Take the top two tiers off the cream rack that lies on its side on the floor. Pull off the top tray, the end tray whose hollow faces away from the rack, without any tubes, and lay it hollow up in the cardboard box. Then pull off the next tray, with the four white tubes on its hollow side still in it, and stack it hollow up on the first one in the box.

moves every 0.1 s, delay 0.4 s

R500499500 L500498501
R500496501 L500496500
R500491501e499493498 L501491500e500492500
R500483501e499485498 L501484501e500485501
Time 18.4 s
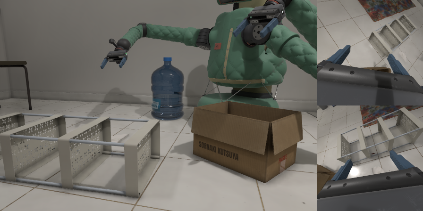C510 R433504583476559423406505534110e470432743 L578474460431567473454489588110e703528474

R500476500e498479497 L501476501e500477500
R501472500e499476498 L500472501e500473497
R501471500e499475498 L500470500e499471496
R500474501e499476498 L500473501e499474497
R500477501e499478497 L500476501e500477499
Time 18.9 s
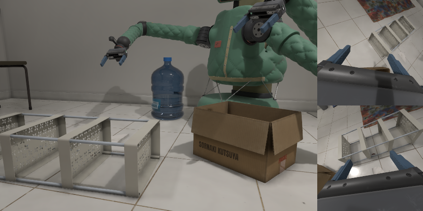C510 R433498583476559423406505534110e471427743 L579468460431567473454489588110e703522474

R500477501e499478497 L501476501e500477499
R501479501e498480497 L501478500e501479500
R501478500e498479497 L500477500e500478500
R500477500e498478497 L500476501e500477500
R500478501e498478497 L501478501e501478501
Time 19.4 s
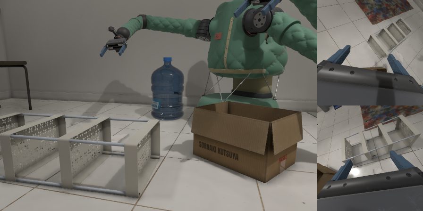C510 R433485583476559423406505534110e471414743 L579455460431567473454489588110e703509473

R500483501e498482497 L501484501e502483504
Re498490498 L500492501
hold
hold
hold
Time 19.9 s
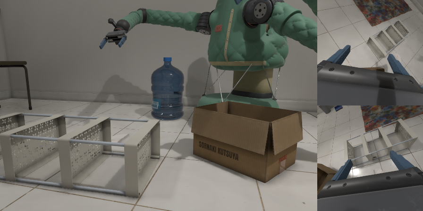C510 R433474583476559423406505534110e471403743 L579444460431567473454489588110e703498474

R501497501
hold
L500498501
L498498502500501501500
L494499503501502501500
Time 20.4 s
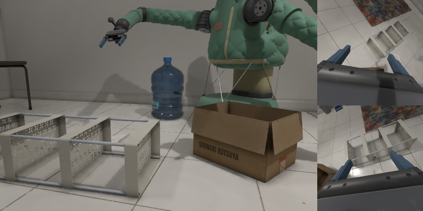C510 R433474583476559423406505534110e470402743 L578444460431567473454489588110e703498474

L490500505502503502500
L487500507503504503500
L483500510504505503500
L480500512504506504500
L477500513505507505500
L474500515506508505500
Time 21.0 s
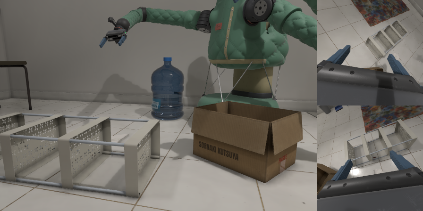C510 R433474583476559423406505534110e471402743 L575445461429566476457486589110e702498474

L471500518507509506500
L469499520508510507500e484502495
L467499522509510507500e483501494
L465498524510510507500e481499492
L465497526511510508500e479502493
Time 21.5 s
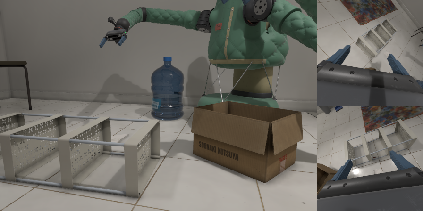C510 R433474583476559423406505534110e471402743 L563446468422562491470475592110e695499471

L463496528512511508500e478502493
L463495529513511508500e476501493
L464494530514510508500e476500493
L462493531515510508500e474500492
L463492531515509508500e473499492
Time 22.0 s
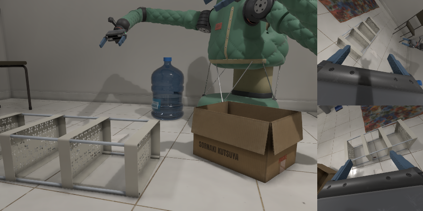C510 R433474583476559423406505534110e471402743 L545446480415550517491455589110e685499468

L463492531516509508500e472498492
L464492530517508507500e472497492
L464492528517507505500e471495492
L463493527518506504500e470494492
L463494525518504504500e470494493
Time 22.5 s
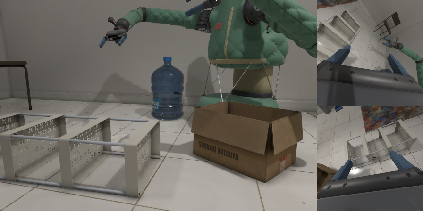C510 R433474583476559423406505534110e471402743 L525443495415531543513434574110e672498463

L464496523518503503500e471493493
L464498521518502502500e471491493
R501498500 L464500518517501501500e471489493
L465503514516500499500e472489493
L465506511516499498500e473487493
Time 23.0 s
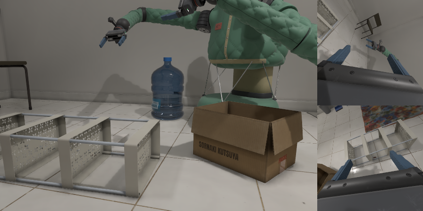C510 R433474583476559423406505534110e471402743 L505441509419508557526416548110e658494459

L465509509515497497500e475486493
L465512506514495497500e475485494
L467515503513494496500e476486495
L468518500512494495500e477485495
L470520497511493494500e479484495
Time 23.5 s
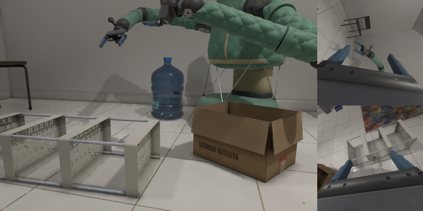C510 R433474583476559423406505534110e471402743 L486443517419491558525405520110e644487454

L472522494510492494500e480483495
L475524491508491494500
L476526489507491493500
L479525487506491494500
L482525485506490494500
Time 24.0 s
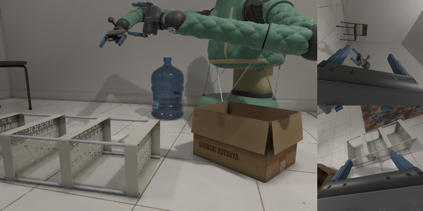C510 R433474583476559423406505534110e471402743 L468453517412486545515401500110e633478451

L484526483505490494500
L486524482503490494500
L489523482502491494500e487483497
L492521482502491495500e488483497
L494520482502491495500
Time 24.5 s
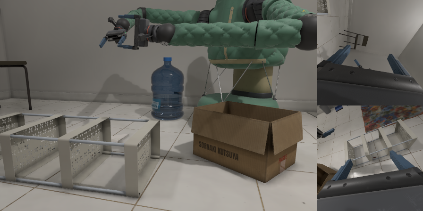C510 R433474583476559423406505534110e471402743 L457467510404492528506401489110e626469449

L494518482501492495500
L496514484500493496500e491491500
L498513486500494497500e492492500
L498511488500495498500e493493500
L499509490501496498500
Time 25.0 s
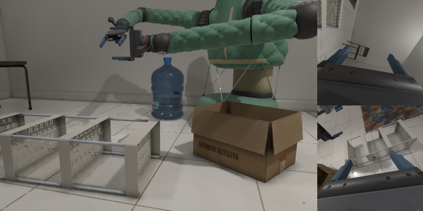C510 R433474583476559423406505534110e471402743 L451480500401500512498401485110e621461448

L500504492500496498500
L501503495
L500500498
hold
hold
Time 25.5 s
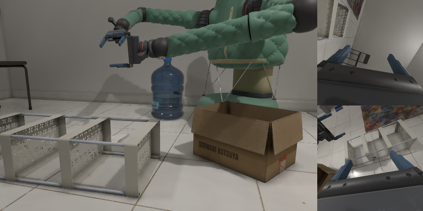C510 R433474583476559423406505534110e471402743 L450486493400505502495401484110e619457447

hold
hold
hold
L501497500
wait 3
L503502503499499498466
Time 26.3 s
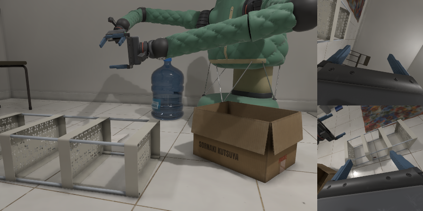C510 R433474583476559423406505534110e471402743 L450487493400506501494401485110e619457447

R501499500 L506508506498499495500
R501504497 L510516510495498491500
R501511493500500500466 L514524513493497488500e487473498
R502522486500499501500 L517529516492497485500e484470499
R503531480 L519532517492497484500e480469501
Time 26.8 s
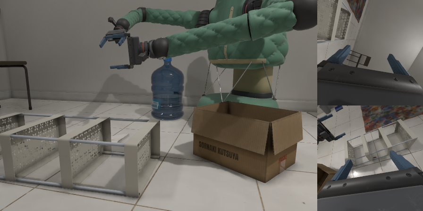C510 R433474583476559423406505534110e471402743 L451488494400509500491401486094e619454447

R503538475499498501500 L520533517491497483500e477471503
R503542473499498501500 L521533517491496482500
R504544473499498501500 L521532517491496482500
R504545472 L521532517491497483500
R503544473499499501500 L521533517491497483500e467483511
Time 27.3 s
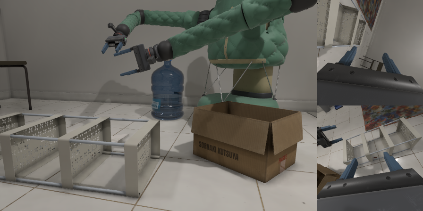C510 R434487575477559423405504532076e465411735 L460504502406533492467406499076e612439446

R503542473499498502500 L521532517491496483500
R504544473 L521530518491496483500
R504543472500498501500 L521531517491496483500
R504543473500498501500 L522531517491497483500
R503543472499498502500 L522531518491497483500e460498520
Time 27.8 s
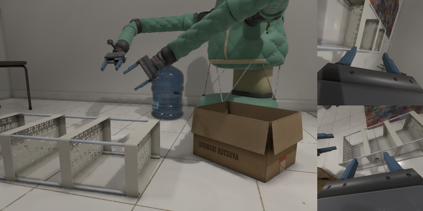C510 R435511560478558421404503529076e459432720 L471522511422558479439421510076e598429450

R503544473e501529481 L522530517491496483500e463506521
R503545473499499501500e504545467 L522530517491496483500e468522518
R503543474500499501500e506547470 L523531516491496483500e473527520
R504548477500499501500e508547471 L522532516490496483500
R501545482e509540473 L518531512489496485500
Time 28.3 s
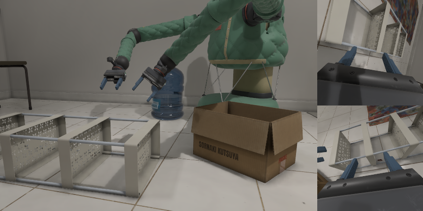C510 R437535546480557420403502525076e457451704 L482539520444574464418446517076e580428459

R501548489500499501500e512541478 L515534506487496488500e473534524
R500549494 L512539498485496491500e481548522
R500552496 L510542493484496493500
R499550496 L507542491483497494500
R500548497 L506541491482497495500
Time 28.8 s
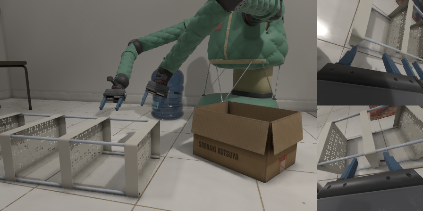C510 R438560535481556419403501523076e461472691 L492556526469578446405474518076e565440470

R500545498 L506541491482497495500
R500542498 L506542490482497495500e478539538
R500529498499499501500 L506538491484497495500
R500518499 L505535492485498495500
R500507500500500500500 L504525495489498497500
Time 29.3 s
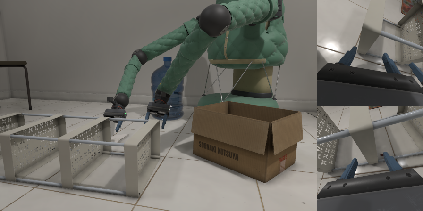C510 R437587533481556419403500523076e469491683 L496579522481560422402492517076e554461485

R500501500 L502514497493499498500
L502506498
L501501500499500500500
L500499500
hold
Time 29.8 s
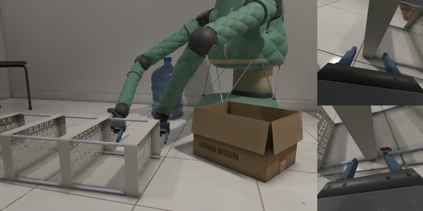C510 R437596532482555419402500522076e473497680 L499595518488541410401503514076e548476499

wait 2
R501497500
L500499499
hold
R500498500
L500499500
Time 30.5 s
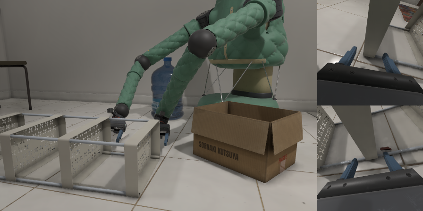C510 R437597532482556419402500522076e473497680 L499596518488540409401503514076e548477499

hold
R500500499499500501500 L499500499
R499502496498500501500 L498503496e505509500
R499506491495500501500 L497507491e511516496
R497508484492500502500 L496512484e513519496
R497513481491500502500 L494515480e515521496
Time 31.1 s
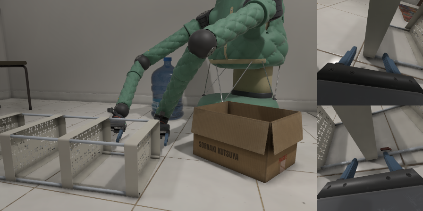C510 R437596532482555419402500522076e473498680 L499596517488540409401503514076e548477499

R495512479491500502500 L493514478e518522495
R495512479493500502500 L495514477e515519497
R496511480 L496511478e512515497
R496507482498501501500 L496508481e514516496
R497506484 L498506484e514515496
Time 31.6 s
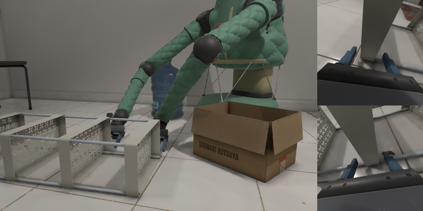C510 R435602524481544412402501522076e483512673 L496603509489540409401503514076e555485496

R497504488 L499504487e509510499
R498501491 L499502491
R499500496 L499501496
hold
hold
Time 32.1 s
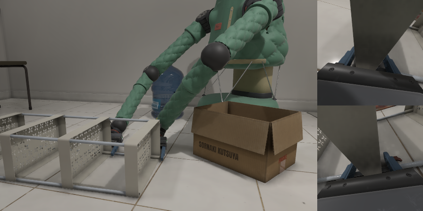C510 R433607515480540411402500522076e489516660 L494608499489540409401503514076e561490493

R500499500500500500460 L501498500500500500460
R500499500500500500460 L501498499500500500460
R500498500500500500460 L500498499500500500460
R500498501500500500460 L500499500500500500460
R503498499500500500490 L498499501500500500460
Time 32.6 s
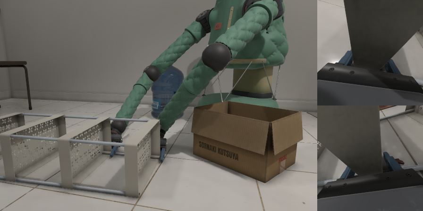C510 R433607514480540411402500522075e490516658 L494609498488540409401503514076e562490493

R503498499500500500490 L499499500500498499490
R503498499500500500490 L500499500500498499490
L500499500499497499490
L500499500499497498500
R503498500
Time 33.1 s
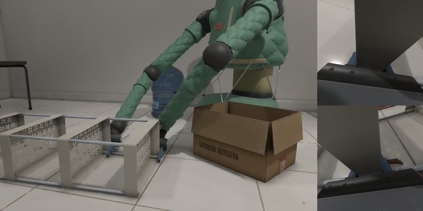C510 R432607514480540411402500522046e489516658 L494609498486541410401502516049e562490492

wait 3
R504499500501498500500 L499494497499496498500
R504500501501497500500 L499489495498495498500
R504501503502495500500 L499485493497494499500
R505503504503493500500 L500484491
R505504505503491500500 L501484490496493500500
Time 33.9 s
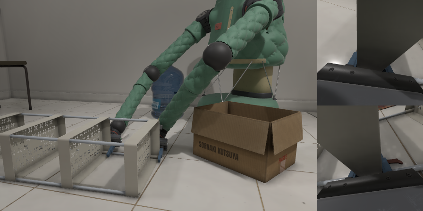C510 R432607514480540411402500522046e489516658 L494608498485541410401502517048e562490492

R505505507503490500500 L503484489495492500500
R504507508503489500500 L504485488
R503508509503488500500 L505485486495492500500
R501508510 L506487485
R499509512 L507489485
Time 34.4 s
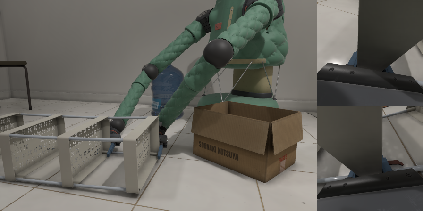C510 R433607513483542411402501519046e487512657 L494603497487540409401503516048e562487490

L509491486497492500500
R496509513 L509491487497492499500
R494509514 L510491487496492498500
L511492487496492498500
R492510515 L513493487496492497500
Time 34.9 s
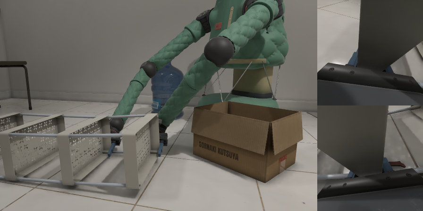C510 R434607513487544411401501515048e484509655 L495600496487538409401505516048e563485488

L514493486496492496500
R490509515500494502500 L515493486497492496500
R489509515500495502500 L516493486497492496500e501501499
R488509515499496502500 L517495487497493495500e501502500
R486508516499497502500 L516495488
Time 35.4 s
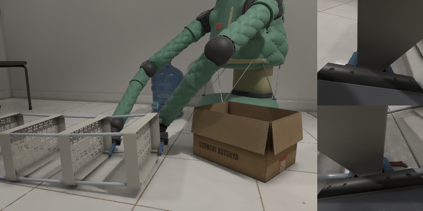C510 R435607512488545411401502514049e484508655 L496600495488538408402508516049e563484488

L516496489497493496500
R494505511
hold
hold
R498502506498498502500 L503500496497495501500
